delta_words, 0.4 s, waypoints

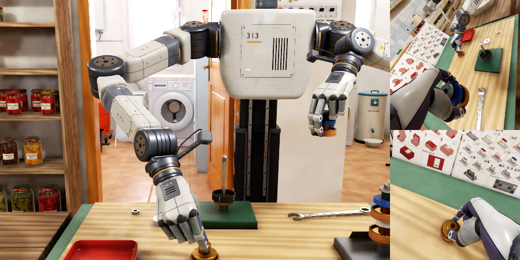R 17 367 719, 42 91 2, 3 1 -100, 9, tips 15 29 124, 16 61 125, 6 45 62, -10 42 56, -22 42 51. L 311 188 956, 0 100 0, 69 0 72, 51, tips 15 -13 124, 24 -79 125, 6 -79 126, -10 -43 56, -22 -42 51. Base. Camera 423, 0 20 98, 100 0 0

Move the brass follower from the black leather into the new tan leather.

R down 10 tipaway 0 close 9t502517495i502484494m500500500r500499502l501499501 L left 1 away 1 tipaway 0 close 15t502481497i499510499m500509498r500500500l500500500 B500500500
